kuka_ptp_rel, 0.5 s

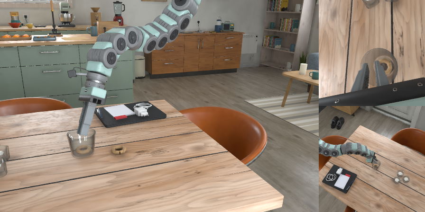R joints 17 7 14 19 28 -24 25, 650 -309 85, 45 -15 -88, -69 -68 -24, 17. Torso joints 426. Base. Camera 1442 76 471, -93 -16 -33, -17 99 1

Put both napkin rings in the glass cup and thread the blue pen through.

PTP_REL {A1 -9.99, A2 -5.46, A3 1.62, A4 5.40, A5 -11.48, A6 -0.17, A7 10.57}
GRIP(26.7)
